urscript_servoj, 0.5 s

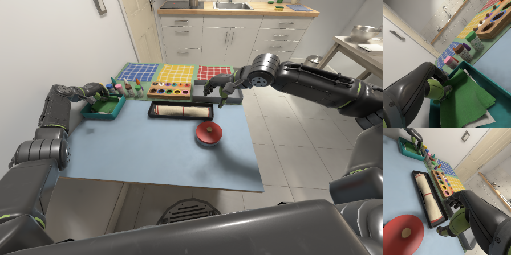R joints 89 59 -83 117 68 -55 34, 501 -160 168, 14 9 -99, 84 51 17, 67, tips 15 6 124, 21 88 125, 4 88 125, -12 88 122, -27 90 109. L joints 61 27 -15 32 65 -47 -56, 736 389 46, 37 -3 -93, -85 39 -35, 0, tips 16 -42 123, 20 -56 126, 4 -53 126, -12 -47 122, -27 -49 109. Torso joints 338. Base. Camera 97 -10 519, 60 -9 -79, -14 -99 0
servoj([1.5490, 1.0299, -1.4481, 2.0484, 1.1862, -0.9526, 0.5933]) # right
rq_move(77) # right
set_thumb([0.015, 0.006, 0.124]) # right
set_index([0.021, 0.088, 0.125]) # right
set_middle([0.004, 0.088, 0.125]) # right
set_ring([-0.012, 0.088, 0.122]) # right
set_little([-0.027, 0.090, 0.109]) # right
servoj([1.0717, 0.4789, -0.2660, 0.5527, 1.1431, -0.8213, -0.9821]) # left
rq_move(255) # left
set_thumb([0.016, -0.042, 0.123]) # left
set_index([0.020, -0.056, 0.126]) # left
set_middle([0.004, -0.053, 0.126]) # left
set_ring([-0.012, -0.047, 0.122]) # left
set_little([-0.027, -0.049, 0.109]) # left
set_torso([0.338])
set_base([0.000, 0.000, 0.0000])

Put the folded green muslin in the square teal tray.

rq_move(76) # right
set_ring([-0.013, 0.088, 0.121]) # right
servoj([1.0598, 0.4862, -0.2712, 0.5773, 1.1329, -0.8324, -0.9566]) # left
rq_move(176) # left
set_thumb([0.015, -0.023, 0.124]) # left
set_index([0.021, -0.071, 0.125]) # left
set_middle([0.004, -0.070, 0.125]) # left
set_ring([-0.014, -0.069, 0.122]) # left
set_little([-0.029, -0.073, 0.110]) # left
set_base([0.000, 0.000, 0.0001])
